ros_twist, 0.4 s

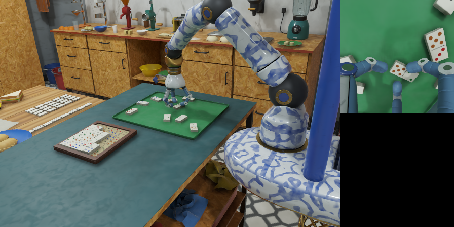R 548 -131 21, -1 0 -100, -25 -97 0, 38, tips 0 -27 132, 23 14 132, -24 14 133. Base. Camera -110 892 546, 51 -75 -42, -84 -54 -5

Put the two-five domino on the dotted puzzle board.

twist: {linear: {x: 0.001, y: 0.001, z: -0.022}, angular: {x: 0.00, y: 0.00, z: 0.00}}
gripper: {position: 0.027}
thumb: {thumb_x: 0.000, thumb_y: 0.015, thumb_z: 0.000}
index: {index_x: -0.011, index_y: -0.008, index_z: 0.000}
middle: {middle_x: 0.013, middle_y: -0.008, middle_z: 0.000}
cmd_vel: {linear: {x: 0.000, y: 0.000}, angular: {z: 0.000}}
